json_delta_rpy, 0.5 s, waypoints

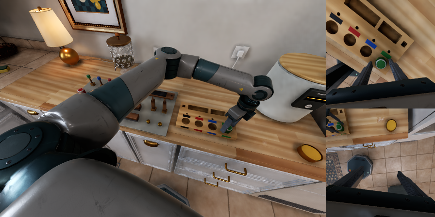R 370 -426 1226, 0 0 -100, 0 -100 0, 128. L 565 -92 973, 0 0 -100, 86 -50 0, 62. Base. Head 30 50. Camera 122 35 1504, 56 32 -77, 50 -87 0

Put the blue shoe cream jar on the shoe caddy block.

{"right": {"position": {"x": 0.1, "y": -0.6, "z": -0.3}, "rotation": {"roll": 0.0, "pitch": -0.1, "yaw": 0.0}}, "left": {"position": {"x": -14.1, "y": 78.6, "z": 49.2}, "rotation": {"roll": -0.3, "pitch": 0.0, "yaw": -0.2}}, "base": {"forward": -0.1, "left": -0.4, "turn_left": 0.0}}
